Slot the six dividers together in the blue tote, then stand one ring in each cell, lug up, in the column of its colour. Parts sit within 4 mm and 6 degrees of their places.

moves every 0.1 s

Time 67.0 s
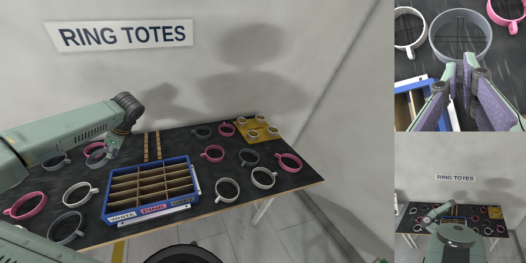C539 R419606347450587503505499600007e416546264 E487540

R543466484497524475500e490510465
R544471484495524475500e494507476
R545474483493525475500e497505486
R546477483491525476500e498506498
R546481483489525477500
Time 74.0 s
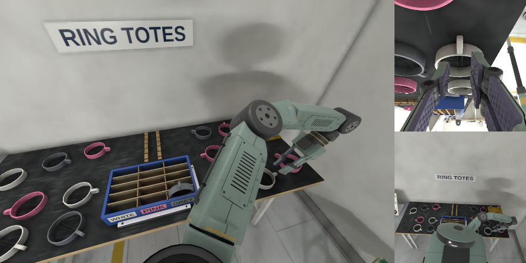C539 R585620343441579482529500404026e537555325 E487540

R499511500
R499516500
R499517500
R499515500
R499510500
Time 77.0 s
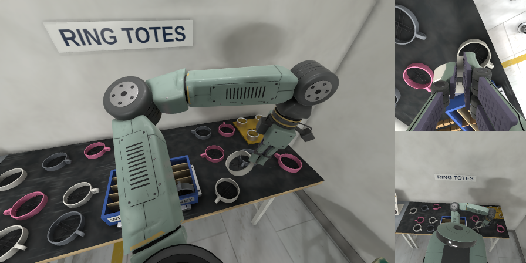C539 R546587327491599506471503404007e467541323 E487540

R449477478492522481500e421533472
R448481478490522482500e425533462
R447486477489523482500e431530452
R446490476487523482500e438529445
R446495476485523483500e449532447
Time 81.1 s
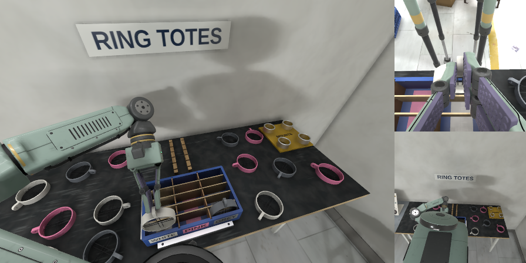C539 R474595294524561424404504473007e415548262 E487540

R500528500e496514504
R500524500e496513502
R500518500e497510501
R500512500e498507501
R500506500e499503500
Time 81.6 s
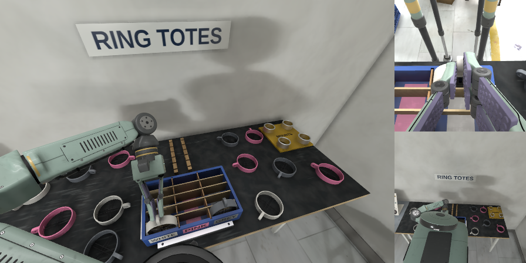C539 R474607294524561424404504472007e413554264 E487540

hold
hold
hold
R500501500500500500518
hold
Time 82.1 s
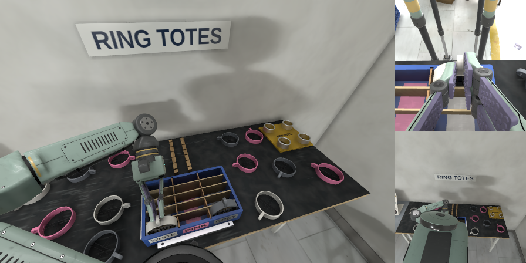C539 R474607294524561424404504473009e413554264 E487540

hold
hold
hold
hold
R500494500
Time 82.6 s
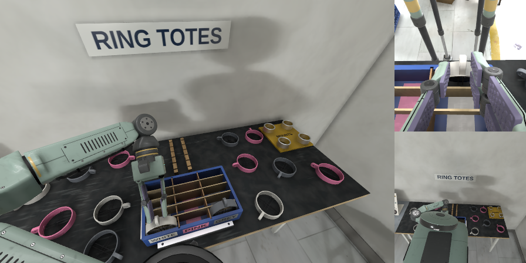C539 R474607294524561424404504473026e413554264 E487540

R500485500
R497477504503498500500
R493472512508493502500e504479484
R487478523514487505500e504478478
R482493532518482507500e502485475
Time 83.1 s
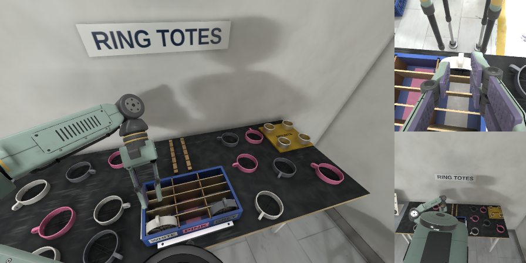C539 R470596301530573439408505460026e415547258 E487540

R478506537521478510500e501491474
R477512539521477513500e500494476
R476513540521477515500e497505482
R476513540520477516500e497507486
R475514540518477518500e497508492
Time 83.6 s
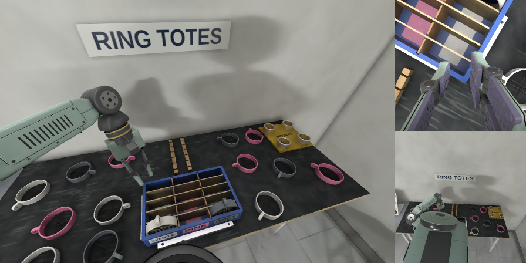C539 R457602322524595482431504427026e414546247 E487540

R474513540517476521500e497509501
R475513540515476522500e498507510
R475512540513476523500e499505519
R475512539511476524500e501504530
R475512539509476524500e505500539
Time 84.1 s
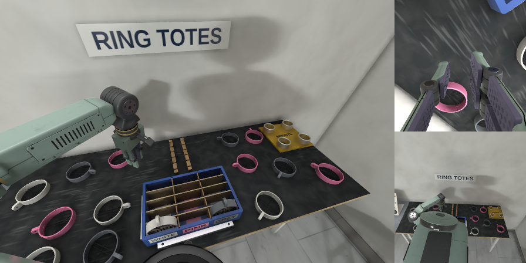C539 R443608343485599507468502405026e413549255 E487540

R475513538506476525500e512490547
R475513538504476526500e519485555
R477513535502478525500e523490558
R480516530501481522500
R485518523500485517500
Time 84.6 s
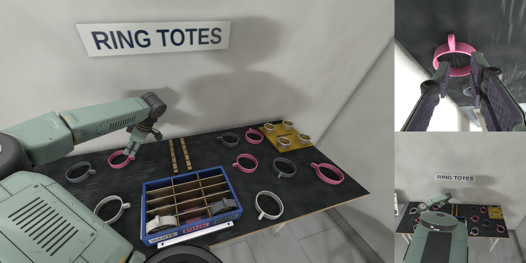C539 R430616361444583496507500400026e422545283 E487540

R491517514500491511500
R496512507500495506500
R499507502
hold
hold
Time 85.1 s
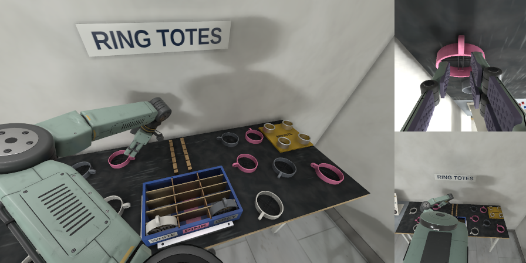C539 R428620363439579491514500401026e426548291 E487540

hold
hold
R500505500
R500511499
R500516499
R500517500
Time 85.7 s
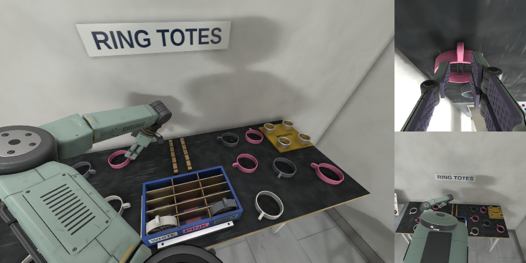C539 R428624363439579491514500401026e425550292 E487540

R500514500
R499510500
R500505500
hold
R500500500
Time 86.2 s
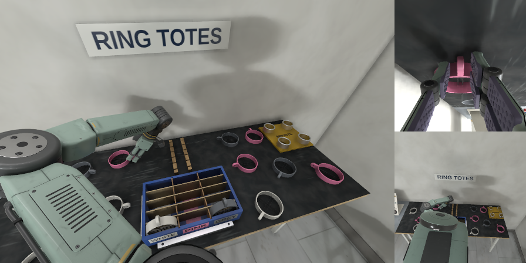C539 R428629363439579492514500401026e425553293 E487540

hold
R499500500500500500474
hold
hold
hold
hold
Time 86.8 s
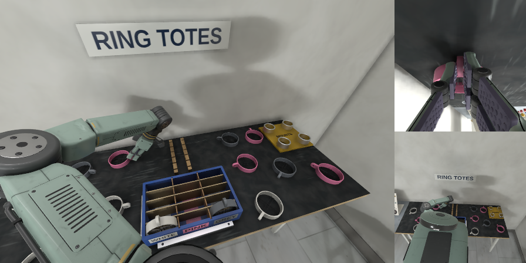C539 R428629363439579492514500401008e425553293 E487540

hold
hold
hold
R500498500
R500490500
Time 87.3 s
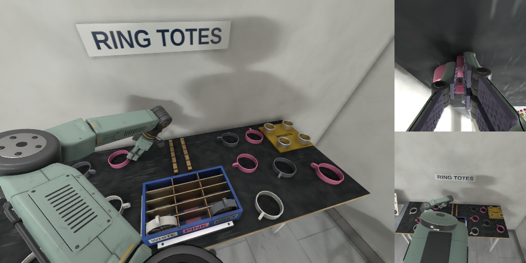C539 R428628363439579492514500401007e425552292 E487540

R502479498500501499500
R510466492500506494500
R519458484501512488500
R527456476501517482500e484484452
R533458471499520478500e479501450
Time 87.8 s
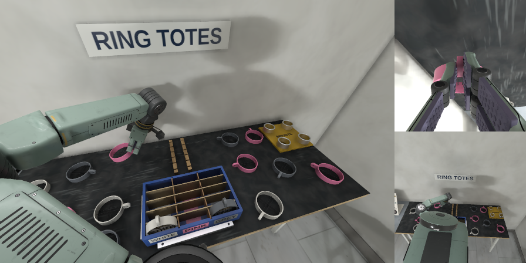C539 R437608355456590504494501400007e421543278 E487540

R536461469497522476500e481510455
R537464467495523476500e485512463
R539467465493524475500
R539472465491524476500
R539476465488524476500
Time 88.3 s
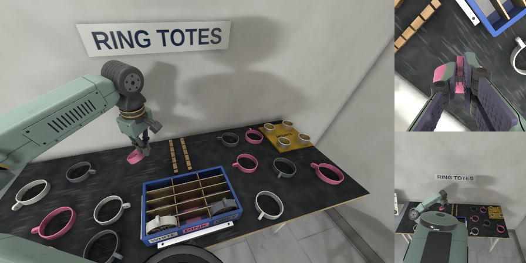C539 R458590337500600504453503412007e414550260 E487540

R539478464486525477500e497510502
R538481464484524479500e501499505
R539484464482524480500e503495510
R539487464480524481500e503503520
R537491464480523483500e503512528
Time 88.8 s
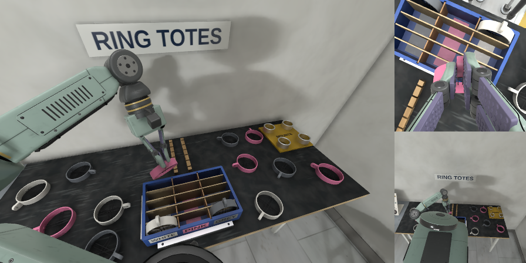C539 R479582318530590467421504439007e414551264 E487540

R538496463478524485500e504516534
R537501463477524487500e507516538
R533507467478521490500e509516537
R527511474482517493500e508518532
R517514483488511495500e506518523
